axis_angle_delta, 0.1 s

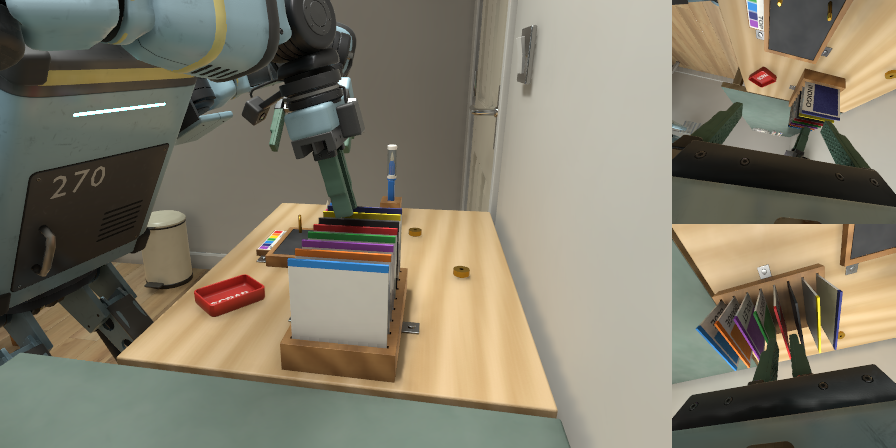R 543 -29 157, 25 7 -97, -20 98 2, 17. L 406 152 194, 15 -70 -70, 98 21 0, 110. Base. Camera 755 -526 320, -39 86 -33, 91 40 -2

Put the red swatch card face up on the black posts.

right position: 0.1 0.0 -0.6
